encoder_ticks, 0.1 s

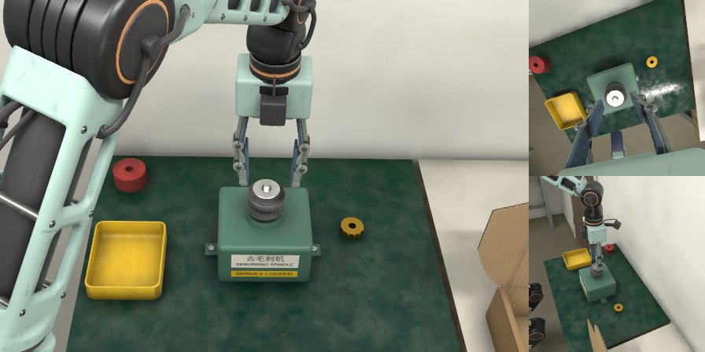R joints 32 28 10 92 -6 60 -24, 502 -223 179, 1 -1 -100, 5 -100 1, 60. Torso joints 287. Camera -219 -247 879, 71 3 -70, 8 -100 4
2415,2369,2157,3096,1983,2725,1777,60,287

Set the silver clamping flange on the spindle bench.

2414,2379,2157,3117,1986,2696,1778,26,287
